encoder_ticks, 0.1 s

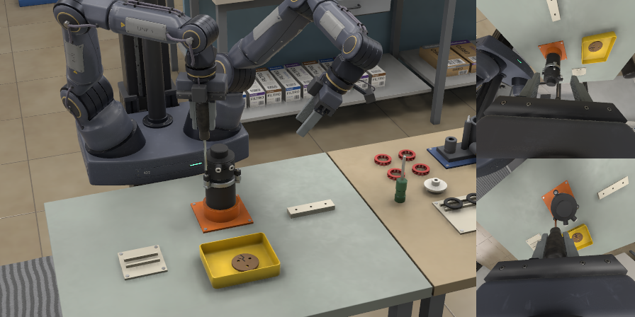R joints -31 34 15 74 -22 88 73, 432 26 282, 0 0 -100, 42 91 0, 29. L joints 26 31 29 65 -2 98 -108, 486 250 269, -19 -54 -82, 94 -34 0, 61. Torso joints 532. Base. Camera 1968 -352 1146, -82 24 -52, 30 95 -2
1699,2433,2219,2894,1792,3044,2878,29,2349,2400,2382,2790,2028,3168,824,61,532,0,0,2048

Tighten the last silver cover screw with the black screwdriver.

1705,2433,2233,2886,1786,3056,2811,19,2349,2400,2382,2791,2029,3168,824,61,531,0,0,2048
